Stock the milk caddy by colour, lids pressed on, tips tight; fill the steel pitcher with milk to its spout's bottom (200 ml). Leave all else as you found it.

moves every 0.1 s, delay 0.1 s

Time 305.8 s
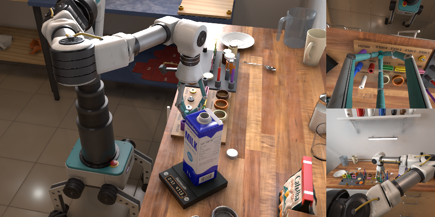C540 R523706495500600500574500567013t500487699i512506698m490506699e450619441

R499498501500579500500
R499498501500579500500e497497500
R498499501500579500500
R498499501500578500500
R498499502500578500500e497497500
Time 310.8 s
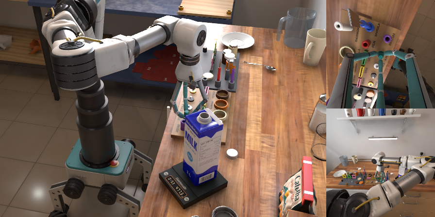C540 R523706495500600500410500543023t500482700i516509700m484509699e450622440

R499499501500525500500t500506500i495497500
R499499502500545500500t500502499i499500499m504498500e497499499
R499499502500562500500t500501499m504498500
R499499502500571500500t500502499i498500499m500499500
R499498501500574500500t500508498i490494497m506496497e498499500
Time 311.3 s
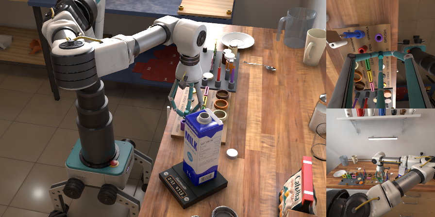C540 R523706495500600500448500586016t500486700i513507699m489507700e450621440

R499498501500576500500t500515495i482490494m513491494
R499498501500576500500t500519493i478487491m519488491e498495501
R499498502500577500500
R499498502500577500500i480487491
R499498502500577500500t500517494m519489492e499497501
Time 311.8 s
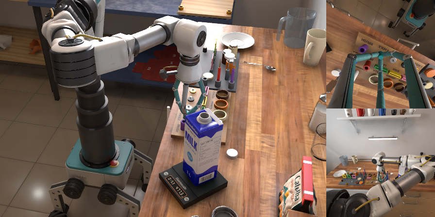C540 R522706495500600500548500588012t500488699i511506699m489506699e450620441

R499498502500576500500
R499498502500576500500
R499498502500576500500e497497500
R500498502500577500500
R500498502499577500500i481486491e499494501
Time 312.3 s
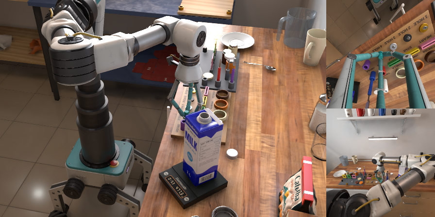C540 R522706495500600500600500503012t500488699i511506699m489506699e450618441

R500498502499577500500
R500498502500577500500e499497501
R500498502500577500500
R500498502500576500500e497496500
R500498502500576500500
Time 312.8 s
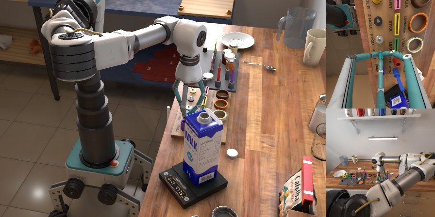C540 R522706495500600500552500415012t500488699i511505699m490507699e450616442

R500498502500576500500e498495501
R500498502499573499500
R500498501499554500500m518487491
hold
R500498501500513500500
